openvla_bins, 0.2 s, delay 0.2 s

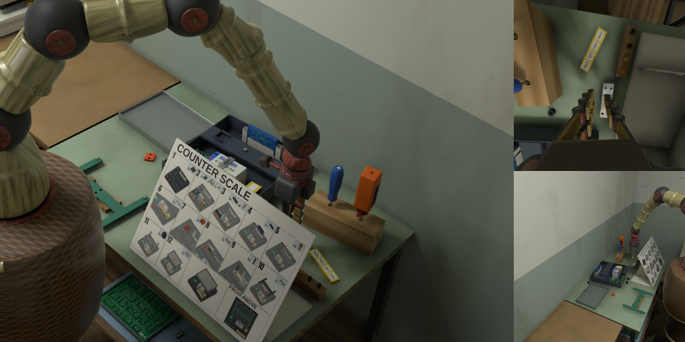R 73 133 1801, -8 74 67, -53 54 -65, 20. Base. Camera 1367, 8 -75 -66

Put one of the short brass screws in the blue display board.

130 139 118 128 128 128 39 128 128 128
